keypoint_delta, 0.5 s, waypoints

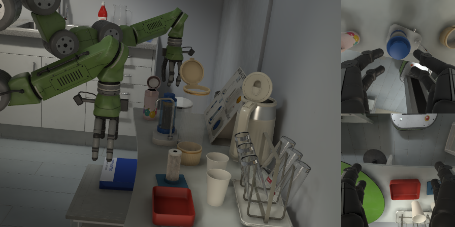R -131 467 1058, 0 100 0, -3 0 100, 126, tips 18 -74 147, 18 74 147, -18 74 147, -18 -74 147. L 44 431 1697, 0 100 0, 32 0 -95, 52, tips 18 34 146, 18 -34 147, -18 -34 147, -18 34 147. Base. Camera 681, 3 32 95, 99 -10 0

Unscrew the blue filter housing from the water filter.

R499500500501499500501499500 L500560499491500503510500499t500499500i500501500m500501500r500499500 B500500500
